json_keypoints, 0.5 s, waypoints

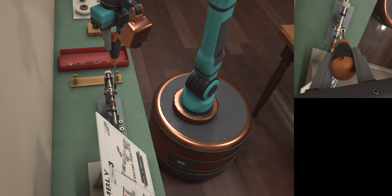R 602 213 1182, 0 0 -100, -93 -37 0, 31. Camera 783 827 1684, -29 -59 -75, -93 36 8
{"arm": {"points": [602.1, 213.3, 1301.6, 625.5, 222.6, 1181.5, 577.9, 203.8, 1181.7]}}

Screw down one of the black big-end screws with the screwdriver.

{"arm": {"points": [602.8, 213.6, 1296.2, 611.6, 217.2, 1176.1, 593.0, 209.6, 1176.2]}}
